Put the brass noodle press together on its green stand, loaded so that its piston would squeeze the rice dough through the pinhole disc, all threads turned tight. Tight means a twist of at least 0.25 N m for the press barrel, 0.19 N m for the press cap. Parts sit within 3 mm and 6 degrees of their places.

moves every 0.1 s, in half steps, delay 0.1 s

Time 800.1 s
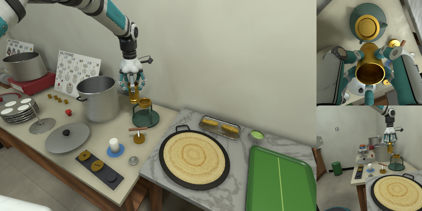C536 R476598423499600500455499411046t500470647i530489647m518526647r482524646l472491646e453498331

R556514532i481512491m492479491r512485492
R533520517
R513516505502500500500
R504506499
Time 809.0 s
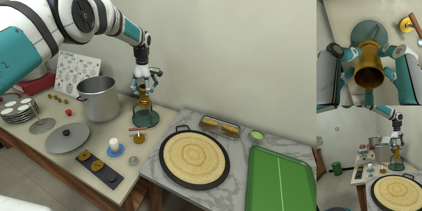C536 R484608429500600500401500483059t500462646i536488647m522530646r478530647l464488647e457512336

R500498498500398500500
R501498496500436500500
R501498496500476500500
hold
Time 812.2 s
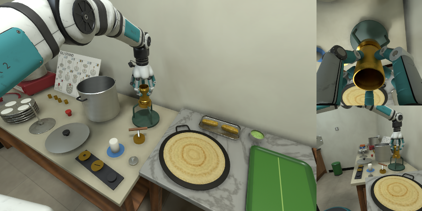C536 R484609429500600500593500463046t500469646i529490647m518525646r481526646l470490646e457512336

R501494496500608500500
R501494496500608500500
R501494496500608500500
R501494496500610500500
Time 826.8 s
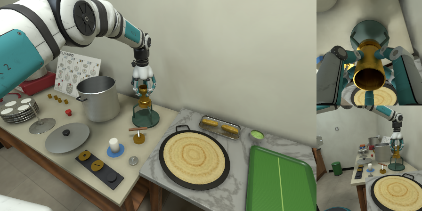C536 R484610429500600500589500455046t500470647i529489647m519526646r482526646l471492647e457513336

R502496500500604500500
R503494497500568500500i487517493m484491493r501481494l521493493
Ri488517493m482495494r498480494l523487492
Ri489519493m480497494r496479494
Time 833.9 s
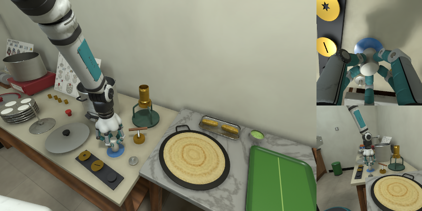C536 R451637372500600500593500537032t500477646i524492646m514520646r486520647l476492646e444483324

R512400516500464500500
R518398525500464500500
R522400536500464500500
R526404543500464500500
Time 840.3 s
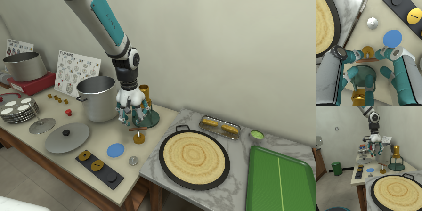C536 R476613369500600500433500574047t500469646i530490646m518525646r482526646l470491647e455471310

R493588440500468500500
R495590452500470500500
R497582468500472500500
R498568482500474500500
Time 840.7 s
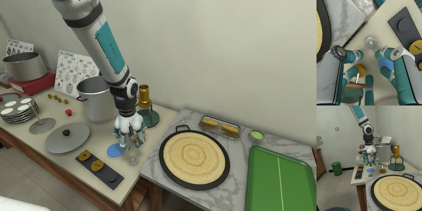C536 R475632358500600500418500557047t500469646i530490646m518525646r482526646l470491647e459479316

R500548492500480498500
R499530496502490498500
R500512498502496500500
R500502498
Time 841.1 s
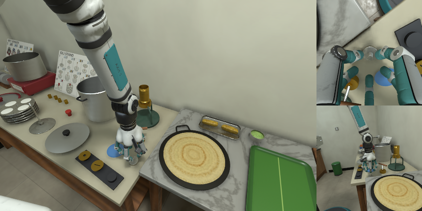C536 R475641357500600500411500547047t500469646i530490646m518525646r482526646l470491647e460484320

hold
hold
R500508498t500501500i499500500l501500500
R500518498t500505500i496501500m498497500r502497500l505501500
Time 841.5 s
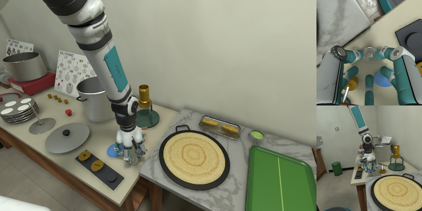C536 R475642357500600500411500546047t500469646i530490646m518525646r482526646l470491647e460485321

R499532496
R499540496t500505500i496501500m498497500r502497500l505501500
R500534498t500505500i496501500m497496500r502497500l505502500
R500520500t500505500i496501500r502497500l505502500
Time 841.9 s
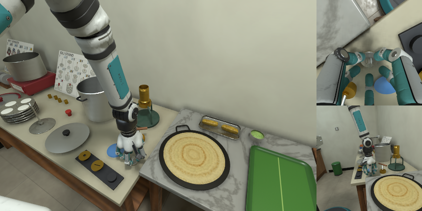C536 R475650356500600500411500546038t500475646i525492646m516522646r484523646l476492647e462491324

R500508498t500505500i496502500m497496500r502497500l505502500
Rt500505500i496502500m497496500r502497500l505502500
Rt500505500i495502500m497496500r502497500l505502500
Rt500505500i495501500m497496500r502497500l505502500
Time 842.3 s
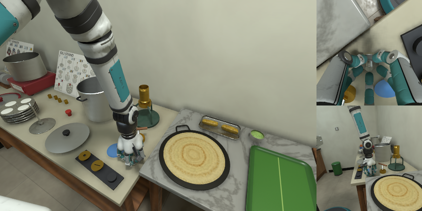C536 R474651356500600500411500546028t500481647i522493647m513518646r486520646l481494647e462492325

Rt500505500i495501500m497496500r503496500l506502500
Rt500505500i495501500m497496500l506502500
Rt500505500i495502500m497496500r503496500l506502499
Ri495502500m497496500r503496500l506502499
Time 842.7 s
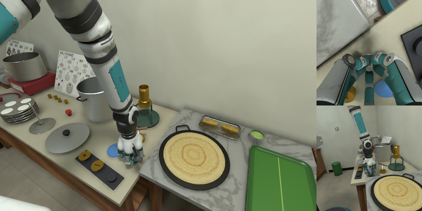C536 R475651356500600500411500546016t500487647i515495647m510513647r489515646l487496647e462492325

Rt500499500i495502500m497496500r503496500l506502499
Ri494502499m500500499r503496500l501500499
Ri499500499m500500499r503496500
Rt500501500i497501499m498498499r501499500l503501499
Rt500505498i493502496m495493497r503496497l509502496
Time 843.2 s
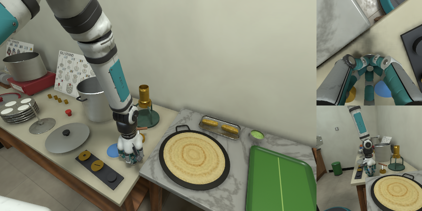C536 R474651356500600500411500546013t500487647i513496648m509512647r491512647l488496648e462492325

Rt500508496i488504494m492490494r506492494l513504494
Rt500509495i485505491m491488492r508490492l516505491
R502496498500496500500r507490493
R502492498500492500500
R502482498500486500500
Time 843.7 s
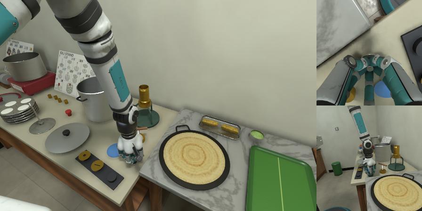C536 R475650356500600500410500544010t500489646i512496647m508511647r492511646l489497648e462491325

R500466500500482500500
R501438504500480500500
R502416510500480500500
R502402520500480500500
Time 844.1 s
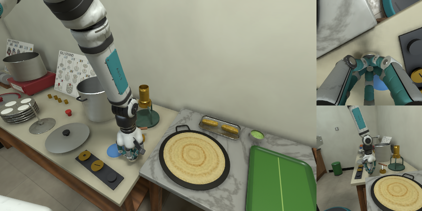C536 R475639358500600500405500531010t500489646i512496647m508511647r492511646l489497648e460483319

R502400528500480500500
R505402540500480500500
R509408549500478500500
R509412559498478500500
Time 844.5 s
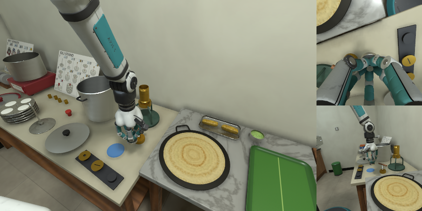C536 R476619366501600500401501516010t500489646i512496647m508511647r492511646l489497648e455472311

R509416566498480500500
R510422572500480502500
R511430575500480502500
R512436581500480500500t500507496r507492494
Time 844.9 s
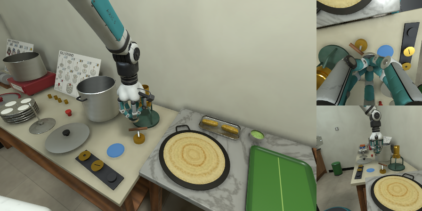C536 R478602381500600500400500501010t500489646i512496647m508511647r492511646l489497648e453471310

R513442585500480500500
R512446590500480500500
R512452592500480500500
R513460595502480500500
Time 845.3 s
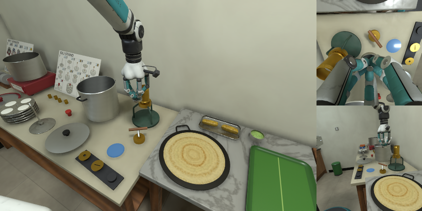C536 R480591401500600499401500485010t500489646i512496647m508511647r492511646l489497648e453477317

R514468597502480500500
R513480595502480500500
R512494590502480500500
R510510574502480500500
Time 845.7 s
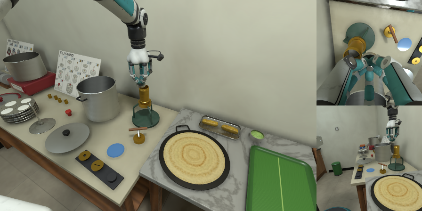C536 R483587421500600499404500471010t500489646i512496647m508511647r492511646l489497648e455493328

R507520552502484502500
R506522525502490502500
R504516507502494500500
hold
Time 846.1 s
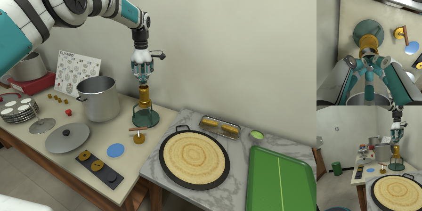C536 R484592429500600500407500462010t500489646i512496647m508511647r492511646l489497648e456504333

hold
hold
R502502498
R502508498i487506492m491489492l516505490
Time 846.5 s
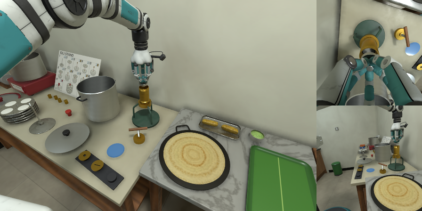C536 R484592429500600500407500462010t500489646i512496647m508511647r492511646l489497648e456504333

R502518498
R502526498
R502528498
R501524496
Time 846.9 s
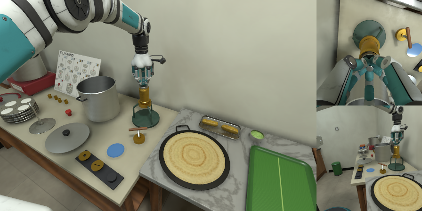C536 R484598429500600500407500462010t500489646i512496647m508511647r492511646l489497647e457507334

R499516496
R500508498
hold
Rr506492495
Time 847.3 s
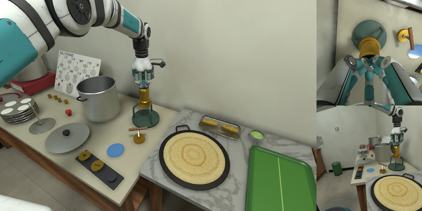C536 R484601429500600500407500462010t500489646i512496647m508511647r492511646l489497647e457508335

R501496496
hold
hold
Rt500505498i489504494m493491494r505494496l512504493
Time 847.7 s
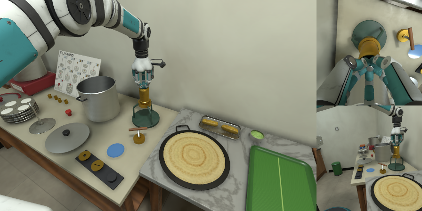C536 R484600429500600500407500462010t500489646i512496647m508511647r492511647l489497647e457508335

R500498498500502500500t500502499i496501498m497497498r502498499l504501498
Rt500499500i501500500m500501500r500501500l499500500
hold
Rm500501500r500501500
